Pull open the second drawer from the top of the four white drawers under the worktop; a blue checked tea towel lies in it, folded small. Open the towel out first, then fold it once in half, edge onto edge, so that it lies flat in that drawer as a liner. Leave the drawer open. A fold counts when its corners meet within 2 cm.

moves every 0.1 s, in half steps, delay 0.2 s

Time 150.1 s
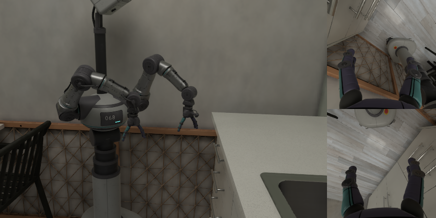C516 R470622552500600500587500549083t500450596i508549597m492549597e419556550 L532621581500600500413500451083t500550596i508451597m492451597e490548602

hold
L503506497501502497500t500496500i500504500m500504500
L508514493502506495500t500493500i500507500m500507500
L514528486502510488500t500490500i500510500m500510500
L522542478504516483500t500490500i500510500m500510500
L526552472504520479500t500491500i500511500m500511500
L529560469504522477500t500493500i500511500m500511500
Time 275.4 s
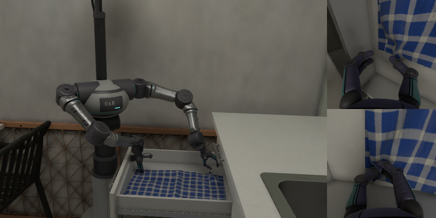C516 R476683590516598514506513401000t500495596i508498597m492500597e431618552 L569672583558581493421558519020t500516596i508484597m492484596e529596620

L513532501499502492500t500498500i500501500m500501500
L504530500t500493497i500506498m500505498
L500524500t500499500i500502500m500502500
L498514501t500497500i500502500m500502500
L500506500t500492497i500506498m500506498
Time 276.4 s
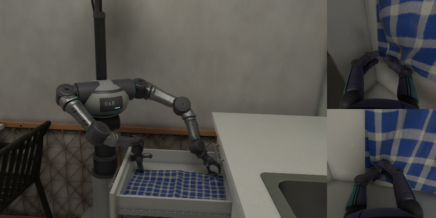C516 R476683590516598514505513401000t500495596i508498597m492500597e431618552 L572680583564577491426564520009t500511596i508490597m492490597e526603615

L500504500
L500504500
hold
L500502500
L500504500
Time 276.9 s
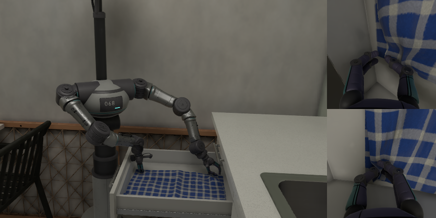C516 R476683590516598514505513401000t500495596i508498597m492500597e431618552 L573681583564577491426564520010t500511596i508490597m492490597e526604615

L498504501
L498504501
L500504500
L500504500
L500504500
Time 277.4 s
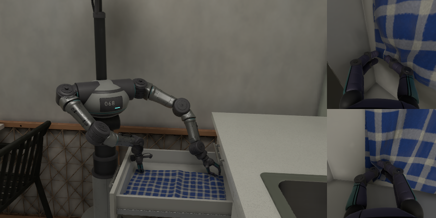C516 R476683590516598514506513401000t500495596i508498597m492500597e431618552 L572682583564577491426564520010t500511596i508490597m492490597e525605614

L500504500
L500504500
hold
Lt500503501
Lt500504501
Lt500505502
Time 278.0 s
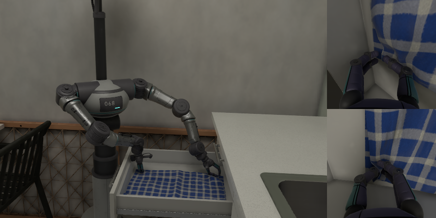C516 R476683590516598514506513401000t500495596i508498597m492500597e431618552 L572683583564577491426564520007t500509595i508490597m492490597e525606614

hold
L504498500t500506502
L509496501
L513498499t500506502
L514500499
L513500499
L513500501
L515502500
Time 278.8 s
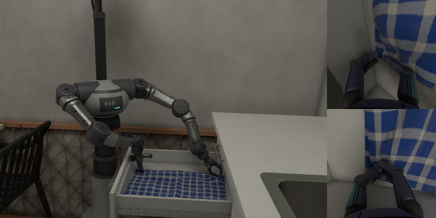C516 R476683590516598514506513401000t500495596i508498597m492500597e431618552 L575682583563577490426564520010t500511596i508490597m492490597e525606613

L515502500
L513496499
L511486500
L504472500
L494458502t500499500
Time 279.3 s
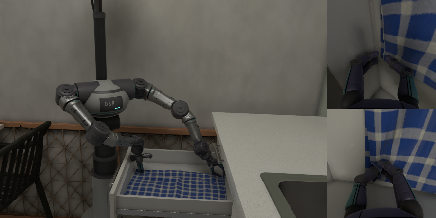C516 R476683590516598514506513401000t500495596i508498597m492500597e431618552 L578682582563577491426564520012t500513597i508490597m492490597e524606612

L473450502t500497499
L456450503e517456553
L456460503t500497499
L466472501
L481486501
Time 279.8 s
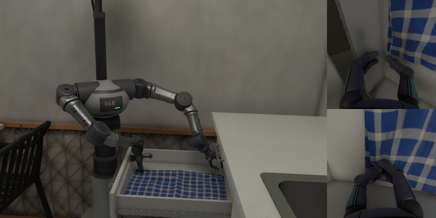C516 R476683590516598514505513401000t500495596i508498597m492500597e430618552 L571669583564577491426564520011t500512596i508490597m492490597e529596622

L494496500
hold
hold
R499498503i500487492m500485491 L488496503t500502500i500499500m500498500
R500496504t500511494i500494496m500493495 L473492507t500505500i500495500m500495500
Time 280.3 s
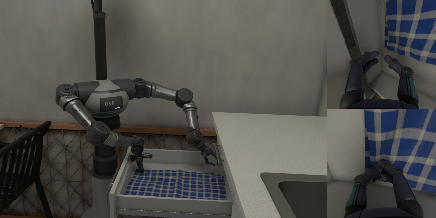C516 R476683590516598514506513401000t500495596i508498597m492500597e431618552 L569667583564577491426564520009t500511596i508490597m492490597e529594624

R500496506t500497499i500509500m500507499 L458486508499500503500t500508500i500492500m500492500
R501498508t500487500i500519500m500517500 L452480510t500510500i500489500m500490500
R500500511t500484501i500520501m500518500 L451472511498500505500i500492500m500492500
R500498511t500487500i500516500m500514500 L454466510497498510500
R502492510t500495500i500508500m500506500 L457462511497498510500
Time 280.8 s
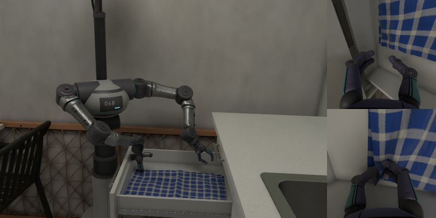C516 R477683591516598514506513401015t500486596i508512597m492512597e431618553 L558663586562578490424562520029t500521596i508480597m492480597e529591630

R502484510i500504500 L460460512497498510500
R506464509i500501500 L467466509497498510500
R510446503i500499500e507480486 L476476505499500507500
R514434492 L486488503
R518428480
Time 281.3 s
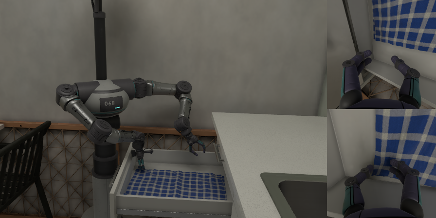C516 R478673593516598514506513401027t500481596i508519597m492518597e433615552 L548654588555583489419556517033t500523596i508478597m492478597e528588639

R520426468 L500498500
R521430461 L500498500498500501500
R517446467e498474479 L500500500
R511462478
R506480487
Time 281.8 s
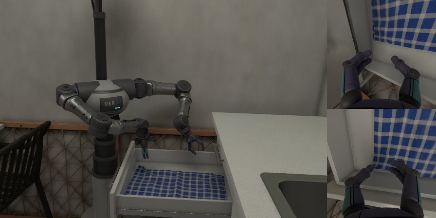C516 R483656585516598514505513401027t500481596i508518597m492518597e434605545 L548654588554583488419556517033t500523596i508478597m492478597e528588640

hold
R500500500
hold
R499502503t500502500i500499500m500498500
R494510507501500502500t500505500i500495500m500495500
R489520515501502504500t500505500i500492500m500495500
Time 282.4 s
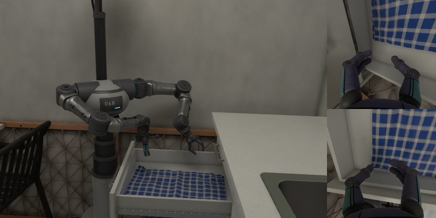C516 R483655584516598514505513401025t500482596i508518597m492518597e434604544 L548654588554583488419556517033t500523596i508478597m492478597e528588640

R484536524501502504500t500505500i500495500m500495500
R477548533502502506500t500505500i500495500m500495500
R473554539503502507500t500505500i500496500m500495500
R473556541501502508500t500505498i500496499m500496499e497538531
R477556533501502508500t500501500i500499500m500498500
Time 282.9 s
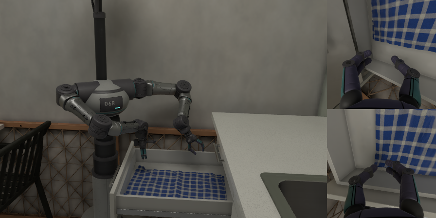C516 R479665592511598515503515401011t500489596i508511597m492511597e434609548 L548654588554583488419556517033t500523596i508478597m492478597e528588640

R481552527502502506500t500503499i500498499m500497499
R489542515t500508497i500494498m500493498
R496534506t500501500i500499500m500499500
R499530503t500497501i500501501m500502501
R500524500m500503501
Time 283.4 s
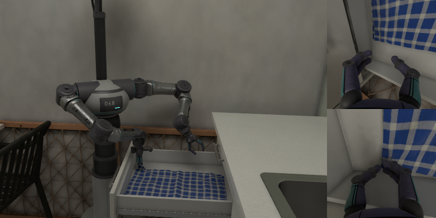C516 R475678597507598516501516401000t500495594i508506595m492505596e433617555 L548654588554583488419556517033t500523596i508478597m492478597e528588640

R500514500
Rt500499501
hold
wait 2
R500502500
hold
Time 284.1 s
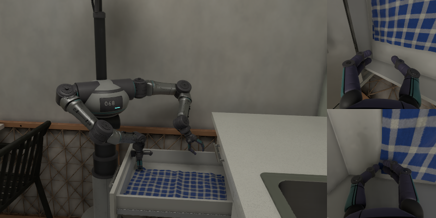C516 R475682598507598516501516401006t500491596i508508596m492508597e433618556 L548654588554583488419556517033t500523596i508478597m492478597e528588640

R498504501
hold
R500504500e493510505
R500504500e491514506
R499504498e493512505
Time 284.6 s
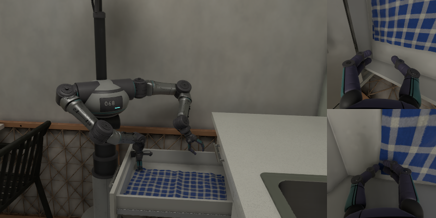C516 R475683598507598516501516401006t500491596i508508596m492508597e432619557 L548654588554583488419556517033t500523596i508478597m492478597e528587640

R500504500e495508504
R500504500e497506503
R500504500
R500504500m500502501
R500506500
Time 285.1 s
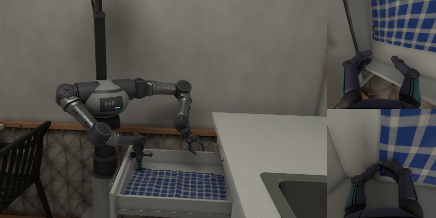C516 R475684597507598516501516401005t500491596i508507596m492506595e431621558 L548654588554583488419556517033t500523596i508478597m492478597e528588640

Rm500503502
R500498500i500502502m500504503
Ri500503502m500505503
hold
Rm500505502
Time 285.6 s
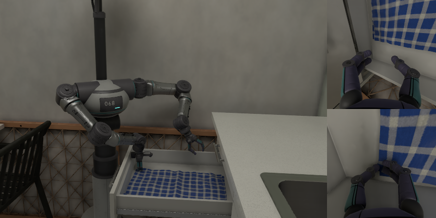C516 R475683597507598516501516401005t500491596i508507597m492507596e431621558 L548654588554583488419556517033t500523596i508478597m492478597e528588640

hold
Ri500503501m500506503
R497502503
R493502505i500503500m500506502
R491498504499498503500m500506502
R490488502m500506502
R494472500500500500500i500499500
R501456497m500500499
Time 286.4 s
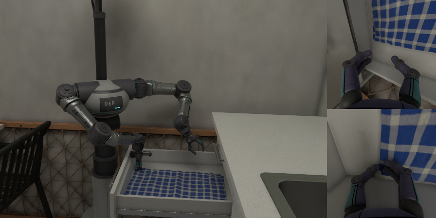C516 R473681598506599516502516401009t500491596i508510597m492512598e431620557 L548654588554583488419556517033t500523596i508478597m492478597e528588640

R512446491m500497499
R523436482m500496499
R531430475m500497499e511468480
R532430472e511468485
R529438475e510470487
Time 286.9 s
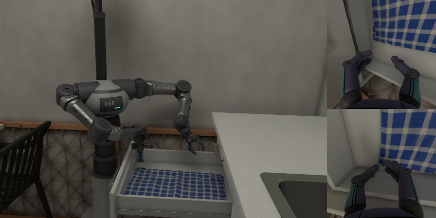C516 R478665594507599516502516401007t500491596i508509597m492509597e434613551 L548654588554583488419556517033t500523596i508478597m492478597e528588640

R521454483
R513472488
hold
R502496499
hold
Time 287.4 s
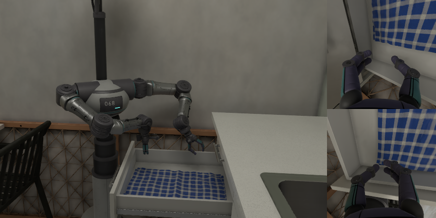C516 R482656590507599516502516401007t500491596i508509597m492508597e436608549 L548654588554583488419556517033t500523596i508478597m492478597e528588640

hold
R495504487498500501500t500498500i500502500m500502500 L507514497501500497500t500497500i500503500m500504500
R492508469494500502500 L517530493500500496500t500493500i500507500m500507500
R487514447490502506500 L524542490502502495500t500490500i500510500m500510500
R481518432486502508500 L530550488503502492500t500495500i500505500m500506500
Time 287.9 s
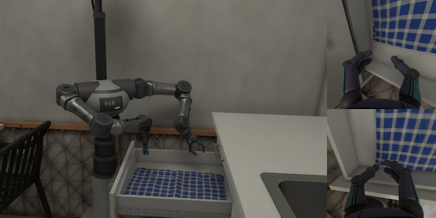C516 R482657587506599514502514401009t500490596i508510597m492509597e435607548 L550657588556582488420557517028t500520596i508480597m492481597e529588637

R480522422484502509500 L532556487501502493500t500495500i500506500m500506500
R478522418482502509500e479500474 L532556487501500493500t500496499i500503499m500503499
R479522416482500509500e480500478 L530554488503500492500t500491497i500507498m500507498
R479524416483500511500e481498480 L528550489501502493500t500499500i500501500m500501500
R479524416482502509500e484498483 L525542492500502496500t500495498i500504499m500505499
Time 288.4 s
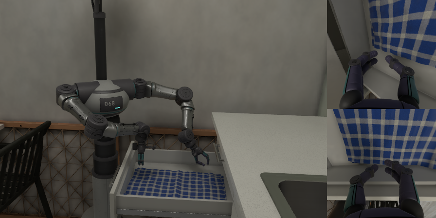C516 R476663566498600499500499400010t500489596i508511597m492510597e430606540 L558671584561578490424562519009t500510595i508489596m492490596e529595624

R477522416482502509500 L521532498501500497500t500503502i500499501m500499501
R477522416482502509500 L517526500t500502501
R479524420484502509500 L515522500
R485526435488500507500 L515514500
R486528450493500505500 L515508500m500499500
